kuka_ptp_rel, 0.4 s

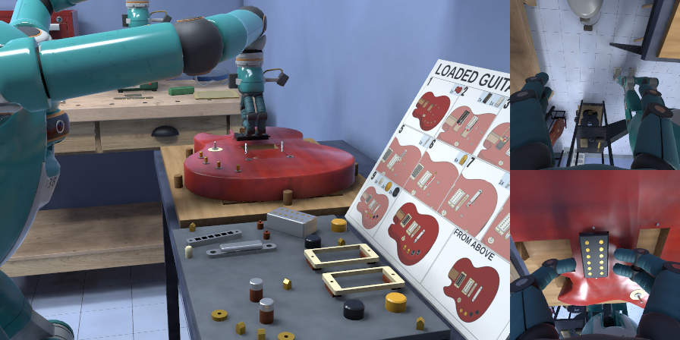R joints 124 24 -75 63 -84 94 -24, 554 66 914, 1 -2 -100, 0 -100 2, 49, tips 0 -34 130, 12 32 131, -12 32 131. L joints 112 121 -63 121 -63 102 -59, 341 417 1026, 0 0 -100, 0 -100 0, 126, tips 0 75 145, 12 -74 147, -12 -74 147. Torso joints 380. Base. Camera 287 -1158 1209, 21 93 -29, 98 -22 0

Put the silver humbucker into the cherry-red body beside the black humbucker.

R: PTP_REL {A1 1.15, A2 6.97, A3 1.60, A4 6.34, A5 2.06, A6 2.88, A7 4.15}
R: GRIP(48.7)
L: PTP_REL {A1 0.01, A2 -0.07, A3 0.04, A4 0.00, A5 0.00, A6 0.03, A7 0.08}
